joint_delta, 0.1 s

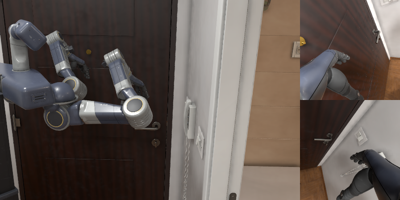R joints 56 100 -52 111 82 -101 53, 444 -204 1344, 0 0 -100, 100 0 0, 96, tips 15 -12 123, 21 106 124, 4 106 125, -13 107 122, -28 104 102. L joints -56 100 36 112 -88 -115 -52, 394 166 1389, 0 0 -100, -100 0 0, 96, tips 15 12 123, 21 -106 124, 4 -106 125, -13 -107 122, -28 -104 102. Torso joints 748. Camera -449 -1213 1769, 67 68 -30, 71 -70 2

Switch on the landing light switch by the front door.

R500499499500499500499500t515510501i500504498m500503500r500501499 L500499500500500500500500
